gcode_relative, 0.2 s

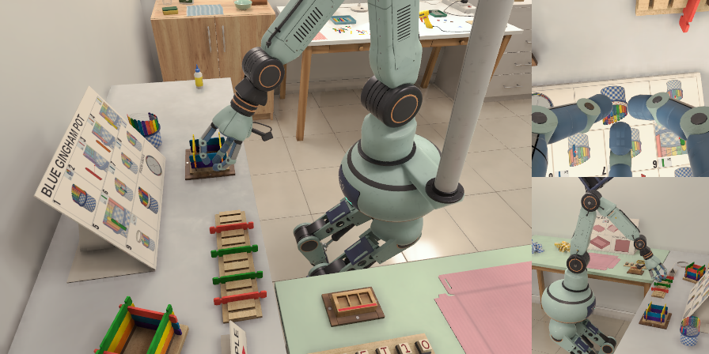R 450 59 156, 51 7 -86, 48 80 35, 15, tips 0 -16 147, 13 8 146, -13 8 146. Base. Camera 481 720 674, -18 -73 -66, -97 23 1

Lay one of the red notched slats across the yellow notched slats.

G91 G1 X-2.6 Y25.6 Z-1.7 A-2.4 B3.1 C7.0 S15.4
